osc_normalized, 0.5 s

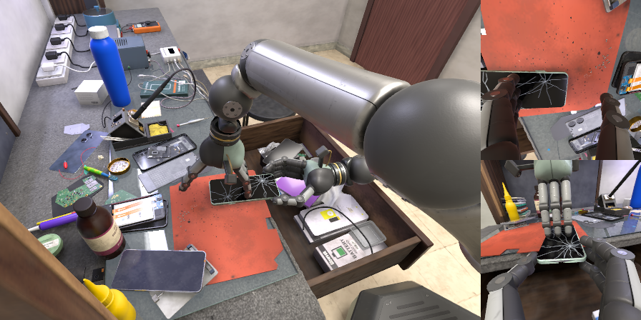R 378 508 6, 1 100 -9, 100 -1 0, 73, tips 0 -45 145, 23 38 147, 0 46 147, -23 38 146. L 377 651 37, 2 15 -99, 4 99 15, 126, tips 0 75 145, 23 -73 147, 0 -74 147, -23 -74 147. Camera -27 682 514, 70 -15 -70, -19 -98 2

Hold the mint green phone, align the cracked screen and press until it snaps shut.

[0.001, -0.001, 0.000, 0.000, 0.000, 0.000, 0.08, 0.000, 0.000, 0.000, 0.000, 0.000, 0.000, 0.000, 0.000, 0.000, 0.000, 0.000, 0.000, 0.002, -0.030, 0.002, 0.000, 0.000, 0.000, -1.00, 0.000, 0.000, 0.000, 0.000, -0.010, -0.003, 0.000, 0.000, 0.000, 0.000, 0.000, 0.000]
